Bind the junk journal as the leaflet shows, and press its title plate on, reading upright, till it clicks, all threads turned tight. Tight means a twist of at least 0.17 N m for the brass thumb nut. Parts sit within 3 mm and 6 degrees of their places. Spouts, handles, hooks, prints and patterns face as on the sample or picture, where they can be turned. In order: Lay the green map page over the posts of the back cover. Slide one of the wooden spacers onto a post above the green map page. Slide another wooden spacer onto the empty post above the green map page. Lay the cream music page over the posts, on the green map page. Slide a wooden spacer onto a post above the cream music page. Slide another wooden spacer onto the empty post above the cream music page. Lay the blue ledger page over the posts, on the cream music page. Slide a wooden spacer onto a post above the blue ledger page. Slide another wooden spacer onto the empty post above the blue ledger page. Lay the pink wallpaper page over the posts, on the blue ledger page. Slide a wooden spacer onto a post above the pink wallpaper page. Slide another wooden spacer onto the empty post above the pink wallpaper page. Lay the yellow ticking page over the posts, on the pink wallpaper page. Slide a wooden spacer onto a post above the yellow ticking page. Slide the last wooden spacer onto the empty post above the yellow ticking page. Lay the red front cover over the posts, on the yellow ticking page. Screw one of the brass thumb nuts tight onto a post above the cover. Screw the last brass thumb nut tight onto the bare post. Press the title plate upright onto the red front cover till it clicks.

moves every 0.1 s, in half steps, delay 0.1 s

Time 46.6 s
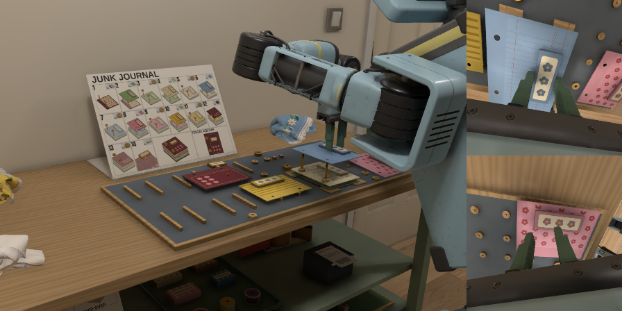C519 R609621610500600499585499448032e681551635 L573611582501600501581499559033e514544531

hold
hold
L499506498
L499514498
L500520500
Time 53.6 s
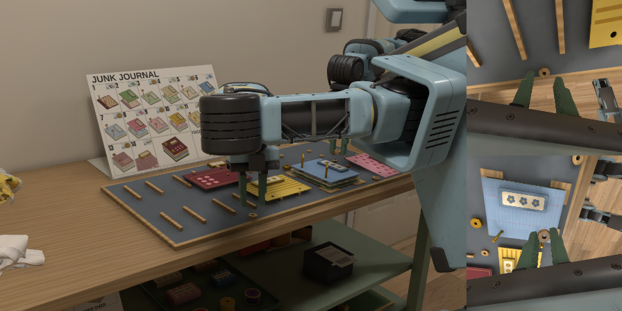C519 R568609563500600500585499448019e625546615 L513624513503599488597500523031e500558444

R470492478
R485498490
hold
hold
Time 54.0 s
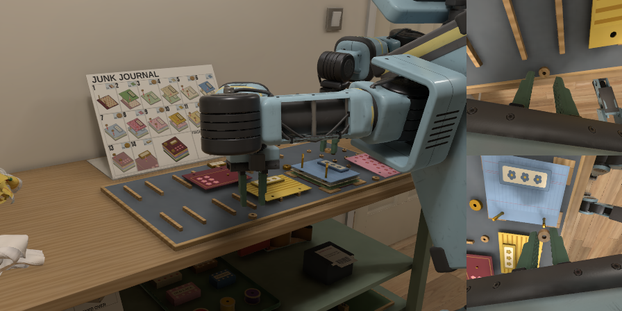C519 R564608560500600500585500448019e621546612 L513624513503599488597500523031e500558444

hold
R500514500 L499510498
R500526500 L499518498
R500532500 L501524497
R500532500 L501526497
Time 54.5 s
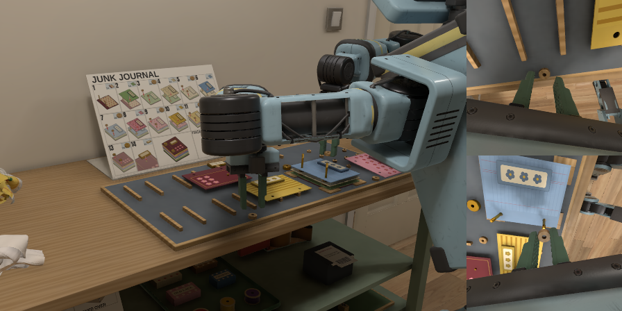C519 R564611560500600500585500448019e621548612 L513626513503599488597500523031e500559444

R500528500e496506497 L501522497
R500526500e496506497 L500514500498502501469
R500534500 L500506500
R501546502 L500502500500500500500
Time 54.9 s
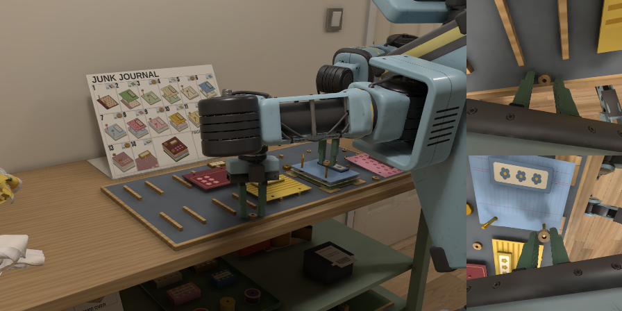C519 R564618560500600500585500448019e620552612 L513631512503599487598500522031e499560445

R499540503
R500526500
R500512500
hold
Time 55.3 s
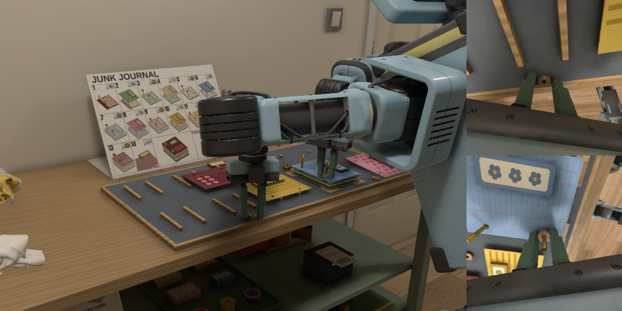C519 R564625560500600499585500448019e620555612 L513631512503599488597500522020e500560444

hold
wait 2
R500500500500500500512
hold
hold
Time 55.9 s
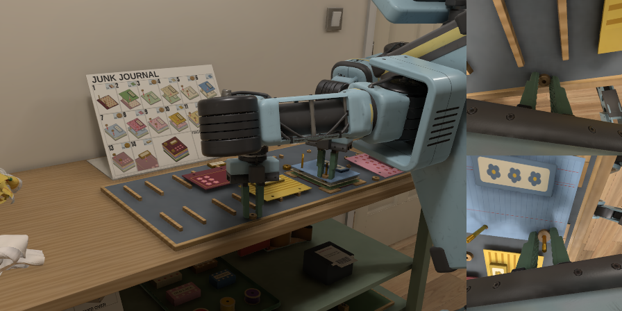C519 R564626560500600500585500448031e620555612 L513631512503599488597500522019e500560444

hold
R500494500 L500494500
R500480500 L501482502
R503462501 L509468516
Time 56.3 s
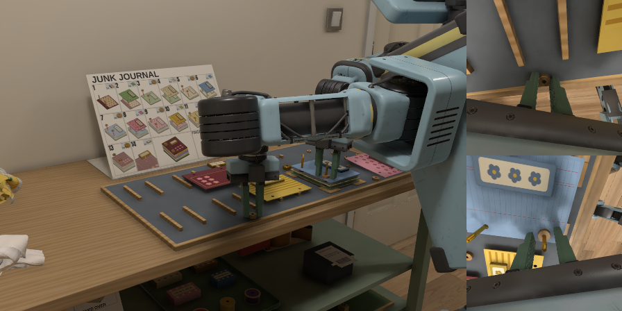C519 R564624560500600500585500448031e620555612 L513629512503599488597500522019e500559444

R504444503 L520454537e484478538
R518444516500496500500 L532452558e475470568
R536458533500486500500 L542460577e472468595
R557478551500478500516 L547470586e478472610
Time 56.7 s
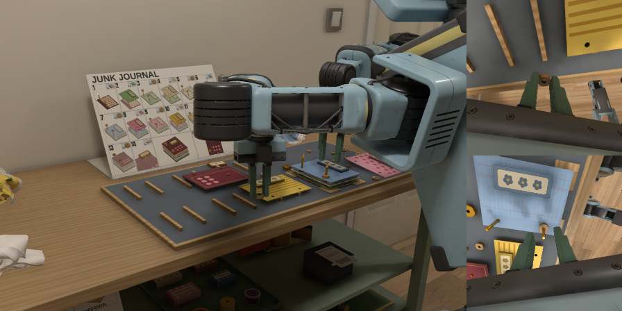C519 R568613563500600500588500452031e625549616 L520619524503599488598500522019e495554458

R571494564503470501500 L550472591e485474615
R577508567503464501500 L551476590e495476617
R577514565503462501500 L551478590e503476610
R566514558503464501500 L550478591e513478611
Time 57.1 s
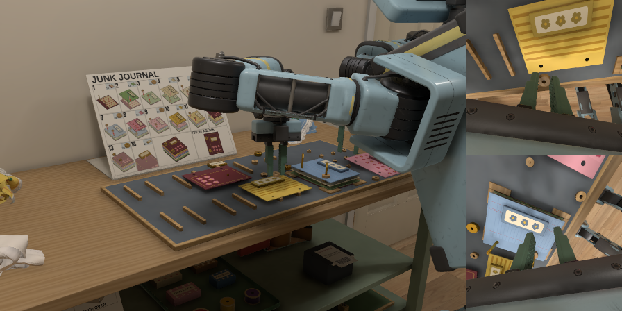C519 R584613578498600501597502476031e643548627 L531614544503599487597500522019e494548484

R553512547504464500500 L550478591e520482608
R543508538504462500500 L548478592e526484602
R539510534504462498500 L549480590e532488596
R537508535504464500500 L548480588e538486591
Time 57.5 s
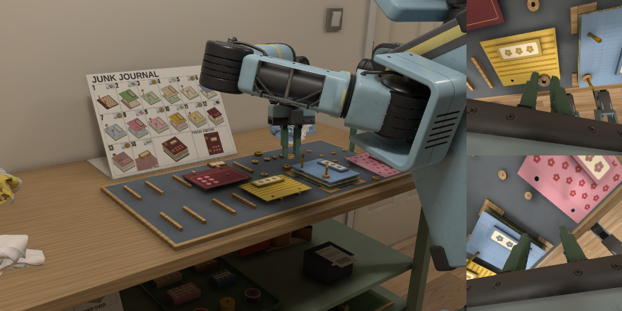C519 R594616587497600503600503504047e656549632 L542609565503599487597499522019e499544507

R540508535504464500500 L544484581e539490581
R540506535503464501500 L535486565e533494561
R539508534503464501500 L524494544e524496539
R538508532504462500500 L512500523
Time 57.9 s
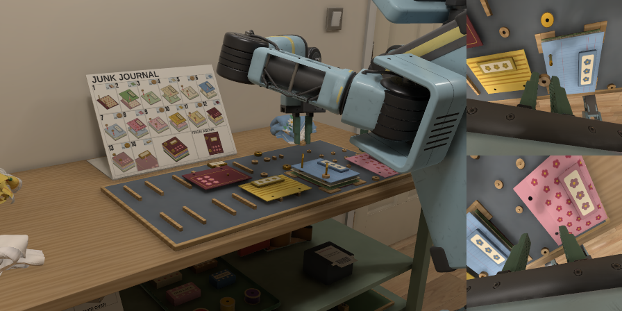C519 R603617595495600505595503531047e669550635 L550606579503599487597499522019e507543521

R539510534505462497500e552498504 L504504507
R541510537504466498500
R543514538504470498500
R541518534502478499500
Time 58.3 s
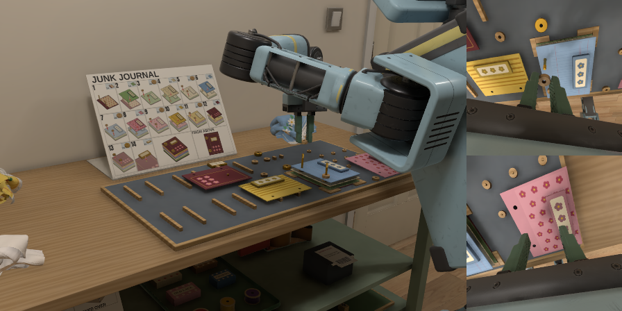C519 R611619601495600506585501553047e679550635 L551606580504599488597499522019e507543522

R529518525502488499500
R515514515
hold
R501500502500500500500
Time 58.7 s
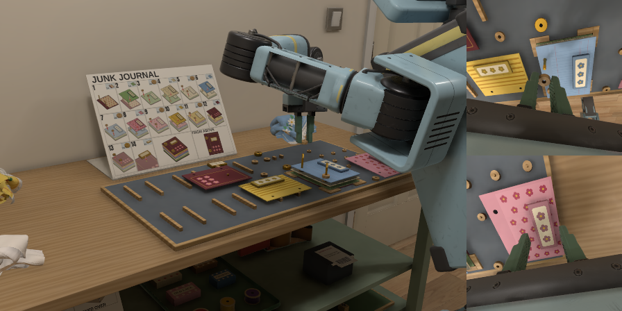C519 R616623606495600507580500560047e688553635 L551606580504599488598499522019e507543522

R500500500
hold
R498506501 L500506500
R498514501 L500518500500498500500
R498522501 L500528500
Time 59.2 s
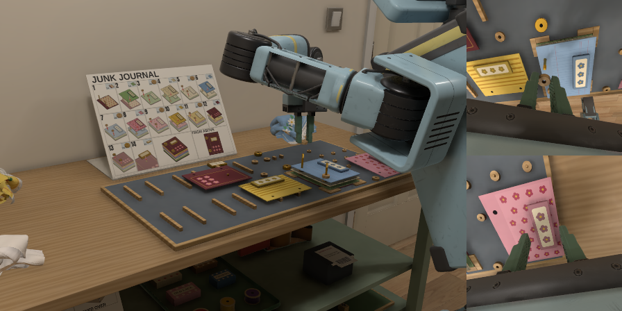C519 R616624606495600507580500560047e688554635 L551607580504599488597499522019e507544522

R498526501 L499532503
R499524503501500502500 L499528503
R498518501 L500524500
R498510501500500500482 L501530497
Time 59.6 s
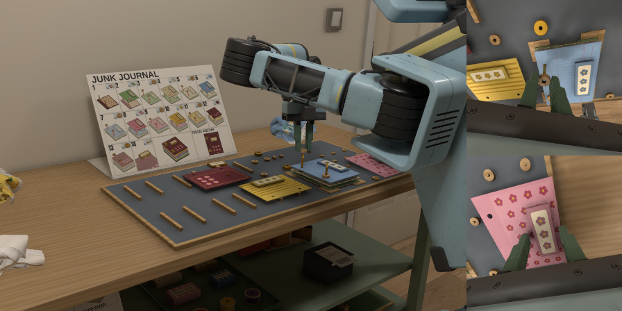C519 R616629607494600507580500560047e687557635 L551614580504599488597499523019e507547523

R500504500 L500544500
L500546500
L500534500
L500518500
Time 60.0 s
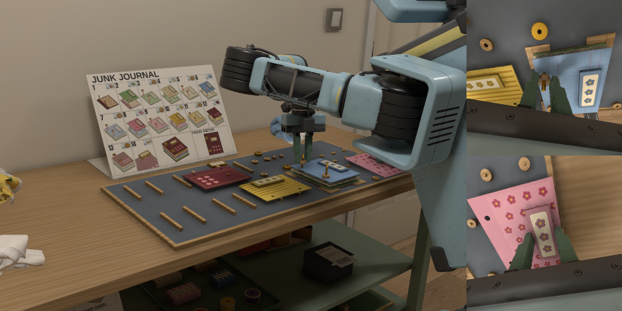C519 R615630607495600507580500560033e687557635 L551622580504599487597499523019e507552524

hold
hold
L500500500500500500512
hold
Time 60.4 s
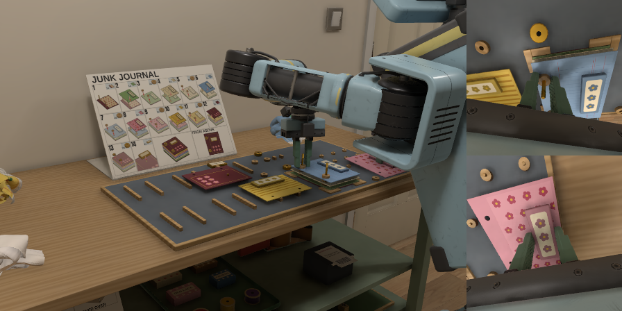C519 R616630607495600507580500560033e687557635 L551624580504599488597499523019e507552524

hold
hold
R500498500 L500496500
R500488500 L500486500
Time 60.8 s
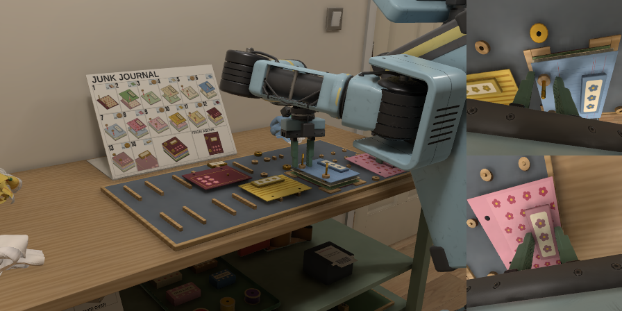C519 R616630607495600507580500560033e687557635 L551624580504599488597499523031e507552524

R496476497 L500474500
R480460488e475472500 L498456501
R463450477497500499500 L494446506501498502500
R440454464496500497500 L477454517503492501500
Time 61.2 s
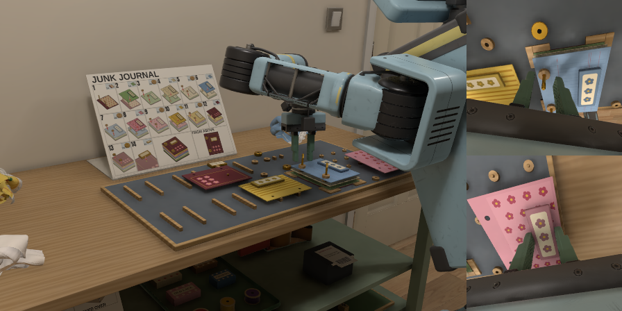C519 R613623605495600507580500560033e682552635 L551616580503599488597500523031e507548523

R424466452495500496500 L458476532504486503500
R414472447496500497500e391480489 L440498549506480503500
R412478448496500497500 L428518560509474504500e504506507
R412482448495500498500 L422530561509470504500
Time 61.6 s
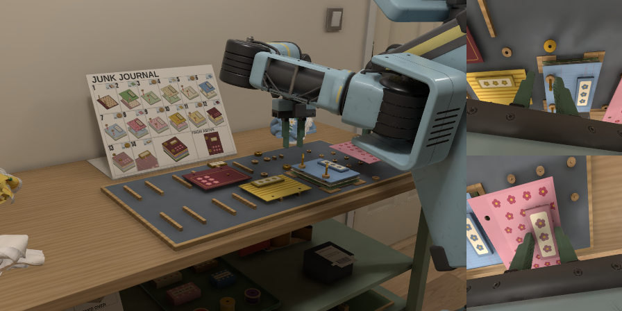C519 R596616595497600504580500560033e659548633 L540613589503600492594500535031e507548523

R412484448495500498500 L424532562509470504500
R421488452496500497500 L430538556509474504500
R430488456496500497500 L438536550509478504500
R449494469 L458530532505486502500
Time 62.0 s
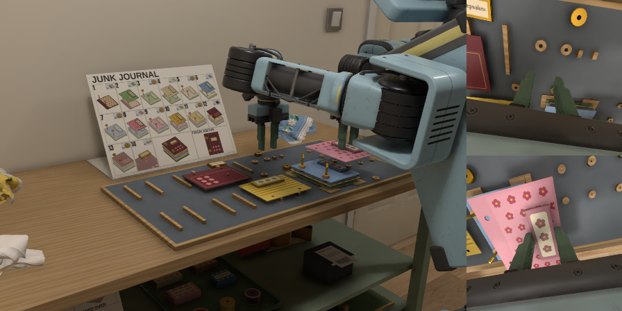C519 R578612583500600501580500560033e640548626 L524620601501600499584500554031e509553527

R470500482 L478522519503494501500
R487502493 L491512509
hold
hold
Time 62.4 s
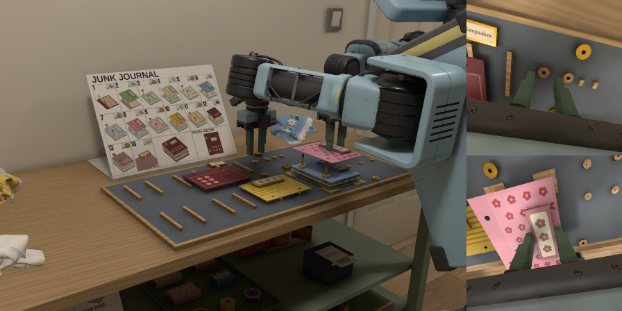C519 R572612580500600500580500560033e636549623 L520623605501600501582499558031e510555529

hold
R500506500e500498500 L500510500
R500514500 L500520500501498502500
R500518500 L499528498
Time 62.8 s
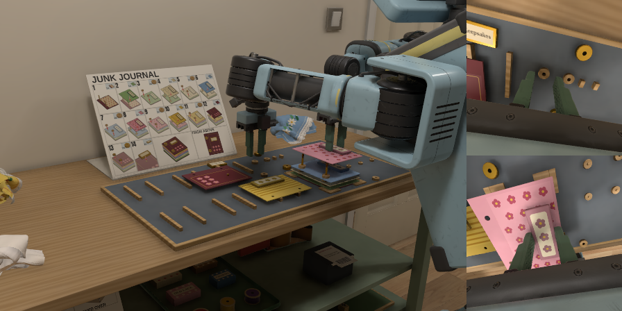C519 R572614580500600500580500560033e636549623 L520626605500600501581499558031e510557529

R500518500 L500526500
R500530500 L500522500
R500538500 L500514500500500500469
R500534500
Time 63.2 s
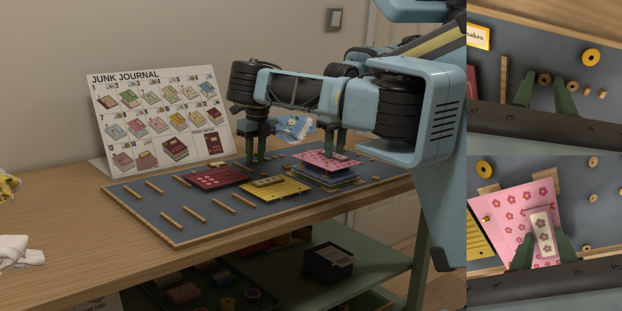C519 R572620580500600500580500560033e635553623 L519630605500600501581499559027e511559529

R500522500 L500502500
R501510502
hold
hold
hold
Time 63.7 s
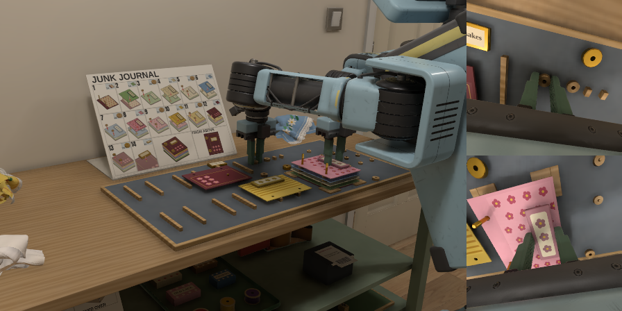C519 R572623580500600500580500560033e635554624 L520631605500600501581499559018e511559529

hold
hold
R500502500500500500510
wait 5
R500492500 L500494500
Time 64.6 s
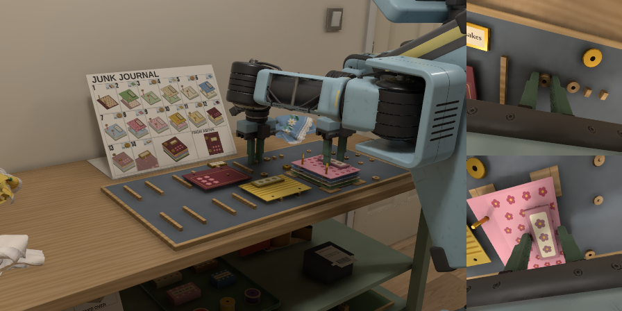C519 R572623580500600500580500560043e635554624 L519631605500600501581499559018e511559529

R500480500e503484501 L500482500
R512470505e513476507 L510462493e494472489
R530464513e531476515 L527444478
R553470526e556482527 L546436464
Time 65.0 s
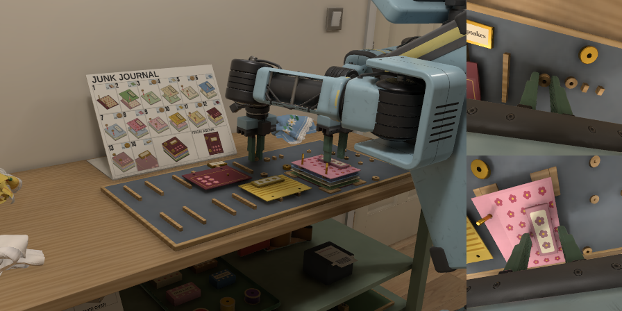C519 R574618581500600500580500560043e638550625 L521625604500600501581499559018e509554527

R576488536e574488532 L564444449
R589502543500502500488 L573452442
R593510545 L578458439
R593516545 L577464440
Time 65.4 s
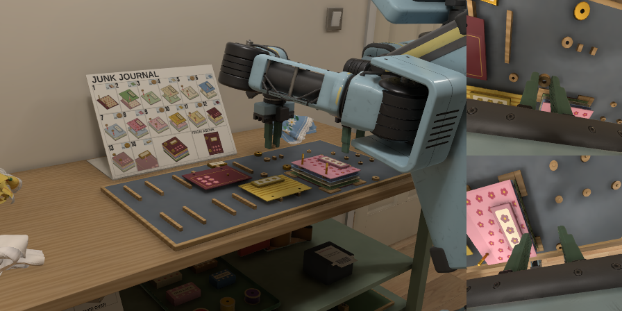C519 R591616589499600500581501559032e658550633 L535613592500600501581499559018e506546520

R593518545499500498500e604508519 L573470442e494474485
R589518543e602506511 L558476452e497478490
R580520538e595508503 L539488467e503482496
R562520530 L523498483e503492501
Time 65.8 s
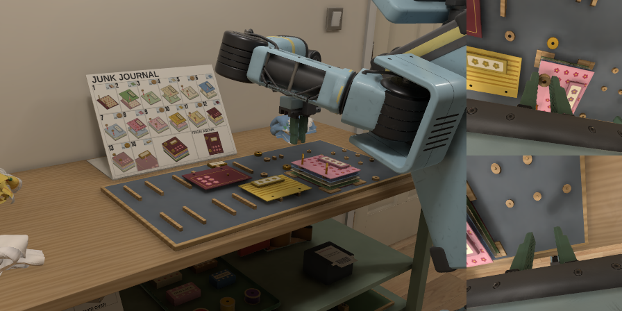C519 R611620599500600499581501559031e681552635 L549607581500600501581499559018e505541518

R537518518 L509500495499502498500
R516512509
R506506503
hold
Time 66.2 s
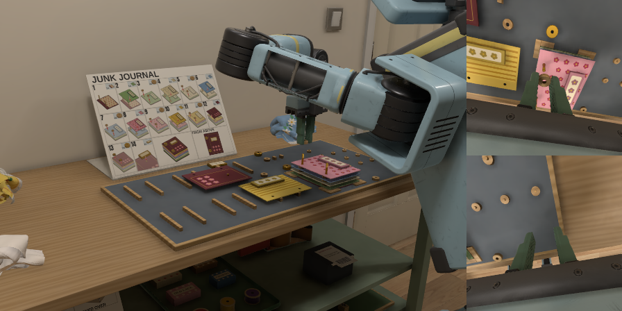C519 R618623602500600499581500559031e687553635 L551607580501600501582499558018e505541518

hold
hold
L500512500
L500522500
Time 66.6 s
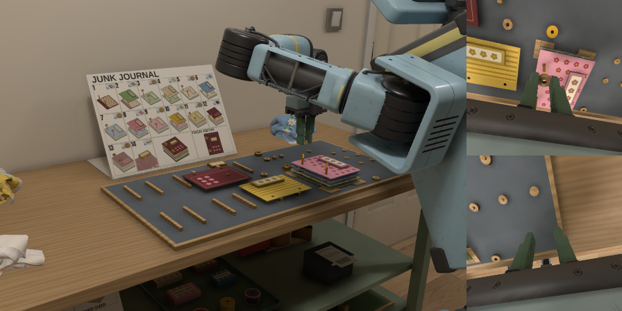C519 R618623602500600499581500559031e687553635 L551608580501600501582499558018e505541518

L500530500
L500530500
L500526500
L498522501
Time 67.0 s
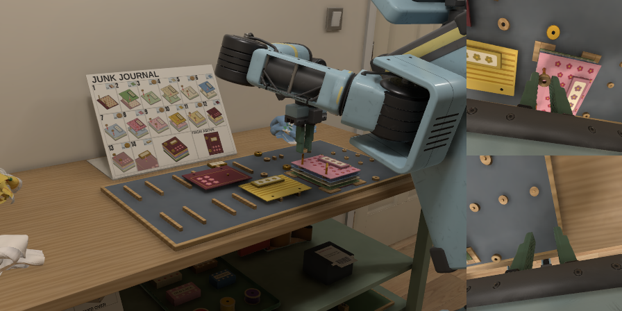C519 R618623602500600499581500559031e687553635 L551614580501600501582499558018e505545519

L500528500
L500536500
L500532500
L500522500
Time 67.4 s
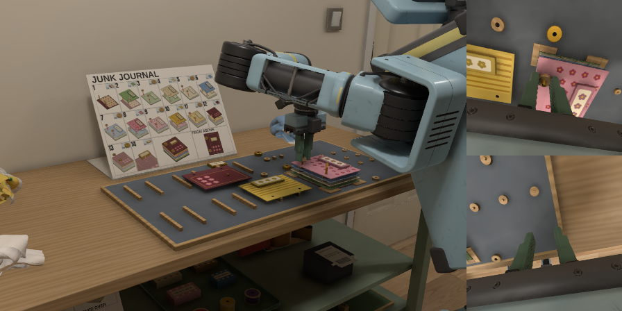C519 R618623602500600499581500559031e687553635 L551621580501600500582499558018e505549520

hold
L499502498
hold
L500500500
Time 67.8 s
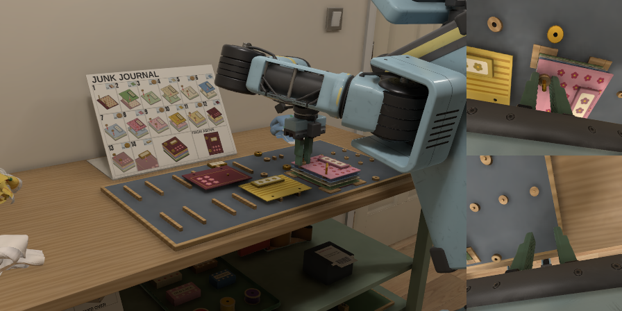C519 R618623602500600499581500559031e687553635 L551622580501600501582499558018e505549519

L500500500500500500513
hold
hold
hold
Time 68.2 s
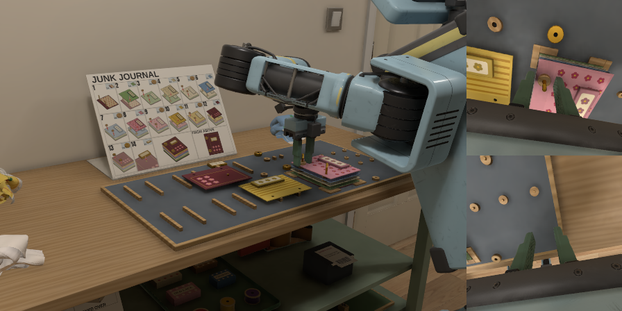C519 R618623602500600499581500559031e687553635 L551622580501600501582499558031e505549519

L500498500
L500486500
L500472500
L496454502500498500500e500472496
L491446500500496500500e501466490
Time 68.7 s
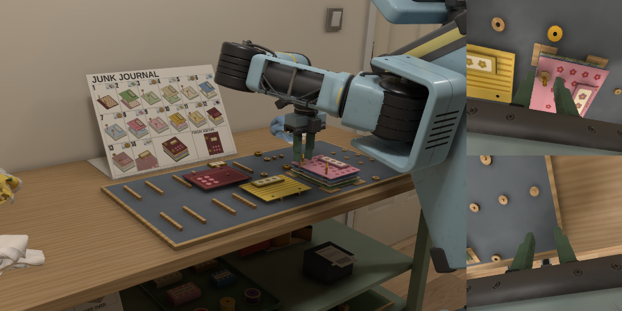C519 R618623602500600499581500559031e687553635 L551616580501600501581499558031e505546519

L472462499500490500500
L451488497500484500500
L437508498500474500500
L439524497500466500500
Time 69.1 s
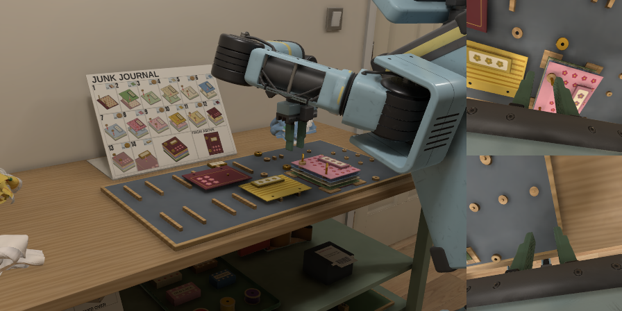C519 R618623602500600499581500559031e687553635 L541612579501600501573499568031e502544513

L451526497500464500500
L462522498500464500500
L468522499500462500500
L468522499500462500500e495504491
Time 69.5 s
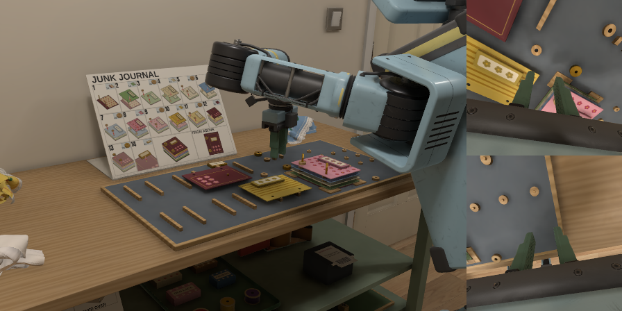C519 R618623602500600499581500559031e687553635 L532617579501600501551499586031e500547509

L470522498500466500500
L472520499500470500500
L479522500500478500500
L484522500
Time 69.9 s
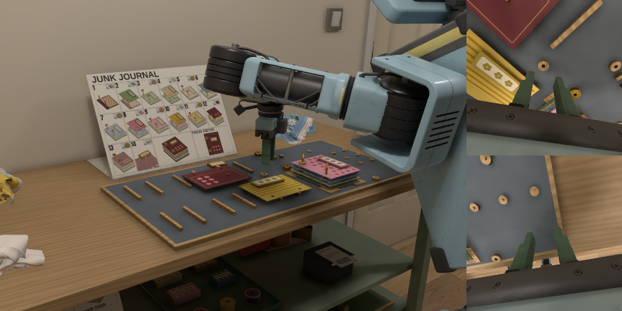C519 R618623602500600499581500559031e687553635 L526622579501600501531499595031e499549508

L490514499500496500500
L497504499
hold
hold
hold
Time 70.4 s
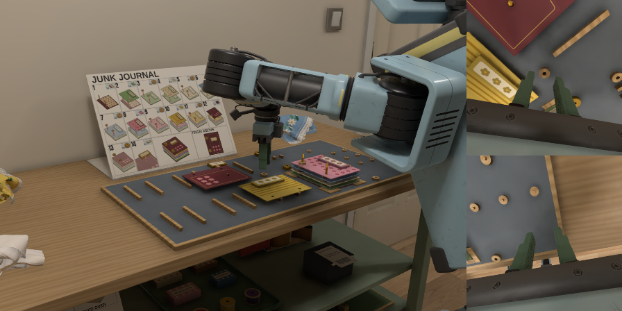C519 R618623602500600499581500559031e687553635 L525624579501600501529499596031e499550507

L500510500
L500520500499502503500
L500526500
L500526500
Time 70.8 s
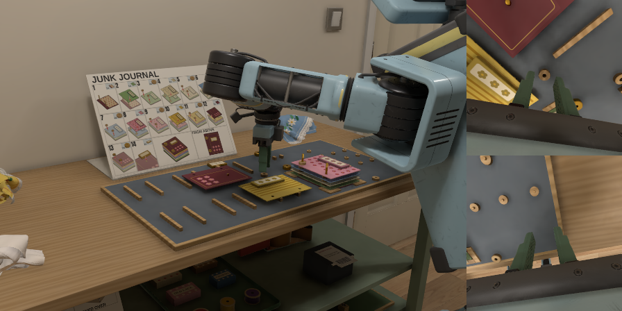C519 R618623602500600499581500559031e687553635 L525627579500600501530499595031e499552508

L498522501
L498514501
hold
L500502500
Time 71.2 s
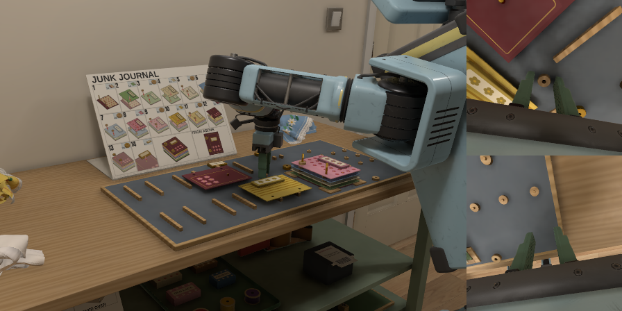C519 R618623602500600499581500559031e687553635 L524631579500600501530500596031e499554509

L500500500500500500469
hold
hold
hold
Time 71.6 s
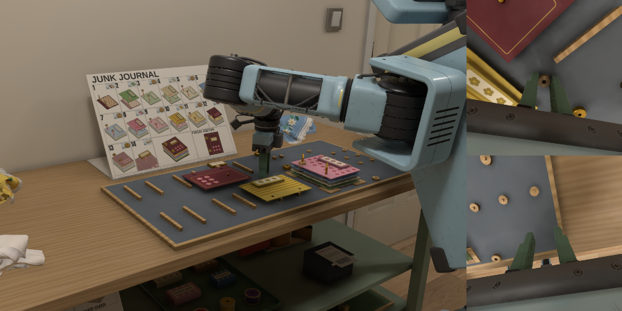C519 R618623602500600499581500559031e687553635 L524631579500600501530500596019e499554509

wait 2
L502488499
L505472497
L524450489
L546438480e501460493
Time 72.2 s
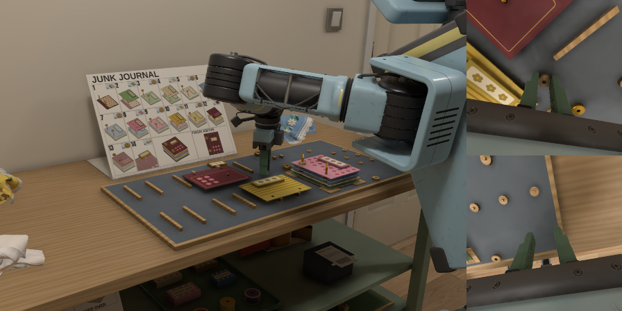C519 R618623602500600499581500559031e687553635 L526626578500600501529499596019e499551508

L571440471
R500500500 L586450462
L594458460499500498500
L594462460e514468517
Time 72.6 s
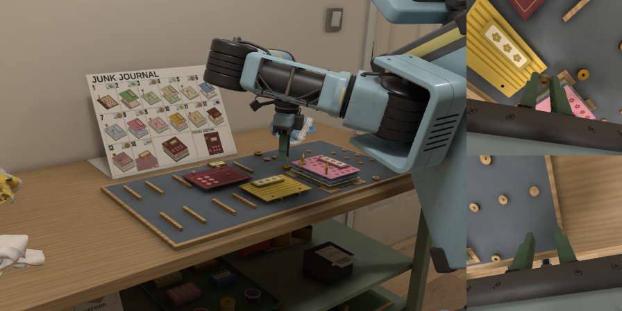C519 R618623602500600499581500559031e687553635 L542614571500600501530499596019e500543508

L590466460
L583472464
L561484474
L537492484
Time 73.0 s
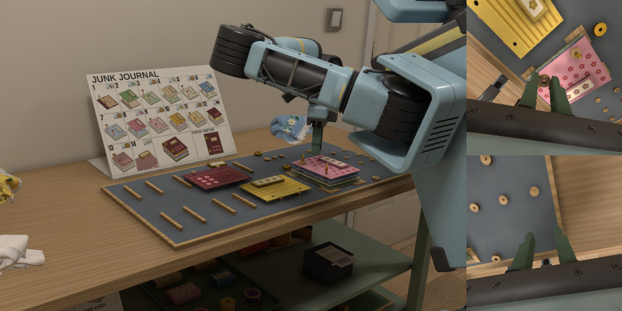C519 R618623602500600499581500559031e687553635 L561607563500600501530499595019e504538513

L517498493
hold
hold
hold
